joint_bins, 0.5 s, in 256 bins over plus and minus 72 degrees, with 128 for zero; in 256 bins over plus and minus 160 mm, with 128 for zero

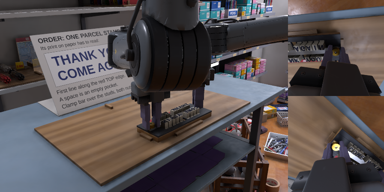R joints -18 9 -43 107 70 -84 107, 225 -116 850, 0 0 -100, -72 69 0, 22. L joints -13 12 -26 105 -70 -85 -99, 231 97 850, 0 0 -100, 29 96 0, 21. Torso joints 594. Base. Camera -245 574 1177, 68 -65 -34, -70 -72 -3

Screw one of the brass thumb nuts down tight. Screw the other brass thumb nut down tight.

130 131 125 129 127 126 132 100 126 126 131 129 129 126 124 99 128 128 128 128
